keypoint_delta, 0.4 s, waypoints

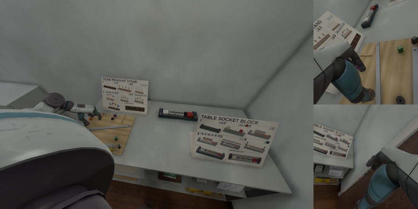R 466 143 -284, 0 100 0, 56 0 83, 119, tips 21 -14 152, 30 130 154, 6 130 154. L -457 610 462, 2 100 -1, -87 1 -49, 37, tips 21 -19 153, 21 -97 155, 9 -55 93. Base. Head 34 44. Camera 731, 0 70 72, 100 0 0

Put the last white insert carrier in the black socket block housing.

R500500500t500500500i500500500m500500500 L420536443487499508502500498i500500500m500500500 B500500500
